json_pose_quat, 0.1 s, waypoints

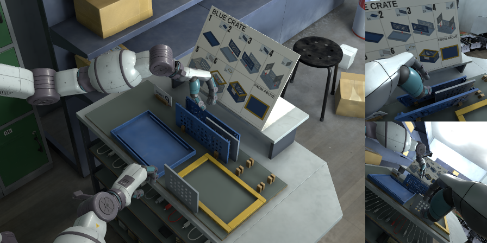R 521 -231 164, 46 21 -86, 79 35 50, 28, tips 21 34 153, 30 82 155, 6 82 155. L 898 -13 165, 9 -41 -91, -98 -20 0, 22, tips 21 -37 153, 30 -79 155, 6 -79 154. Base. Camera 150 -1083 1361, 37 61 -70, 86 -52 0
{"right": {"position": [0.521, -0.231, 0.164], "rotation": [0.141, 0.528, 0.808, 0.219], "gripper": 0.028, "thumb": [0.021, 0.034, 0.153], "index": [0.030, 0.082, 0.155], "middle": [0.006, 0.082, 0.155]}, "left": {"position": [0.898, -0.013, 0.165], "rotation": [0.135, 0.755, -0.619, 0.169], "gripper": 0.022, "thumb": [0.021, -0.037, 0.153], "index": [0.030, -0.079, 0.155], "middle": [0.006, -0.079, 0.154]}, "base": [0.000, 0.000, 0.000]}

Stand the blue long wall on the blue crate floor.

{"right": {"position": [0.521, -0.231, 0.165], "rotation": [0.142, 0.529, 0.808, 0.218], "gripper": 0.027, "thumb": [0.022, 0.033, 0.154], "index": [0.030, 0.081, 0.155], "middle": [0.006, 0.081, 0.155]}, "left": {"position": [0.897, -0.015, 0.142], "rotation": [0.136, 0.756, -0.619, 0.166], "thumb": [0.022, -0.037, 0.153]}}
